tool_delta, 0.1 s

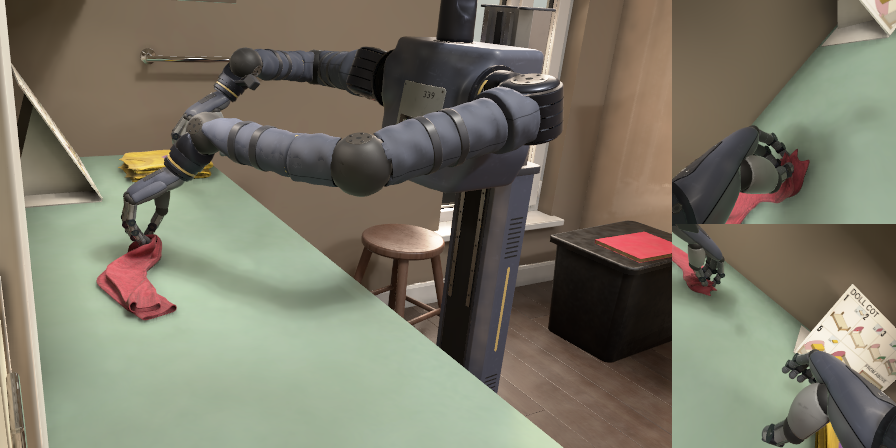R -282 355 1463, 0 100 1, -90 0 -43, 78, tips 15 0 125, 21 93 125, 4 93 126, -13 94 122, -28 95 107. L -315 434 1121, 0 100 -1, 99 1 15, 0, tips 20 -50 122, 21 -73 125, 4 -49 127, -13 -56 122, -28 -58 109. Base. Camera 639, 2 33 94, 100 -6 0

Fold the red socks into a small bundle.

R500500500500500500499t500500500i500500500m500500500r500500500l500500500 L479494487500532497500t496496498i500502499m501506496r500501500l501501500 B500500500
